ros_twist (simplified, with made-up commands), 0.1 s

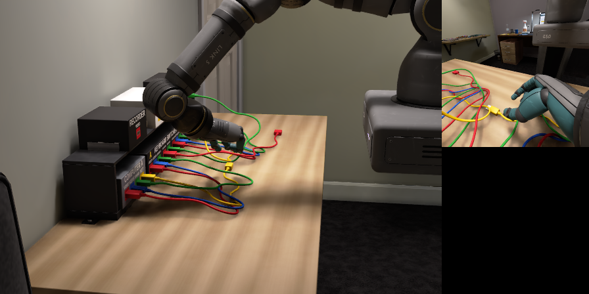R 443 -63 824, 11 -71 -69, -99 -9 -7, 12, tips 12 22 105, 13 57 106, 5 37 62. Base. Camera 247 1104 1165, 17 -95 -28, -98 -17 -1

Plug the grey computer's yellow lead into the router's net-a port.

twist: {linear: {x: 0.012, y: -0.079, z: -0.099}, angular: {x: 0.00, y: 0.00, z: 0.00}}
gripper: {position: 0.012}
thumb: {thumb_x: 0.000, thumb_y: 0.000, thumb_z: 0.000}
index: {index_x: 0.000, index_y: 0.000, index_z: 0.000}
middle: {middle_x: 0.000, middle_y: 0.000, middle_z: 0.000}
cmd_vel: {linear: {x: 0.000, y: 0.000}, angular: {z: 0.00}}
